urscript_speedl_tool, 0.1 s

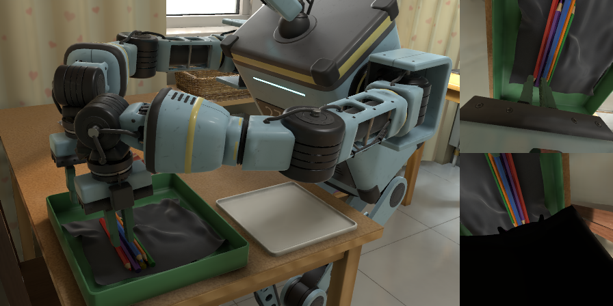R -246 427 765, 0 100 0, -85 0 -52, 44. L -160 444 652, 7 100 4, 85 -8 51, 13. Base. Camera 506, 2 40 92, 100 -5 0

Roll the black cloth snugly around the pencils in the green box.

speedl(in_tool([0.037, 0.015, 0.040, -0.01, 0.08, 0.00]), a=5) # right
rq_move(177) # right
speedl(in_tool([-0.003, -0.053, 0.016, 0.00, 0.00, 0.00]), a=5) # left
rq_move(225) # left
set_base([0.000, 0.000, 0.00])
